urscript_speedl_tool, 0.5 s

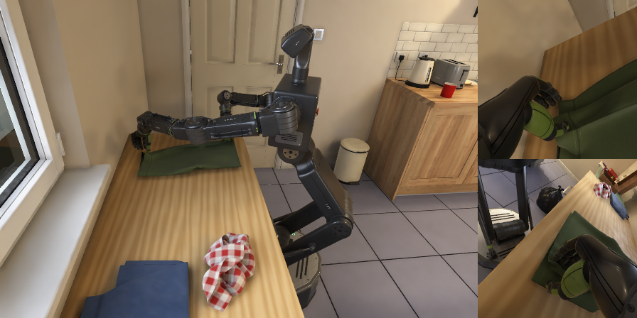R -11 744 1481, -1 100 0, 23 0 -97, 39, tips 15 20 124, 21 74 125, 4 74 125, -12 74 122, -28 76 109. L -414 732 1296, 0 100 0, 57 0 -82, 38, tips 15 -20 124, 21 -74 125, 4 -74 125, -13 -75 122, -28 -76 109. Base. Camera 1574, 3 51 86, 100 -5 0

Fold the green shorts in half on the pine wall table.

speedl(in_tool([0.002, -0.023, -0.004, 0.00, 0.00, 0.00]), a=5) # right
rq_move(139) # right
set_thumb([0.001, -0.002, 0.000]) # right
set_index([0.000, 0.003, 0.000]) # right
set_middle([0.000, 0.002, 0.000]) # right
set_ring([0.000, 0.004, 0.000]) # right
set_little([0.000, 0.005, 0.000]) # right
speedl(in_tool([0.009, -0.014, -0.003, 0.00, 0.00, -0.18]), a=5) # left
rq_move(139) # left
set_thumb([0.000, 0.005, 0.000]) # left
set_index([0.000, -0.005, 0.000]) # left
set_middle([0.000, -0.005, 0.000]) # left
set_ring([0.000, -0.003, 0.000]) # left
set_little([0.000, -0.003, 0.000]) # left
set_base([0.000, 0.000, 0.000])
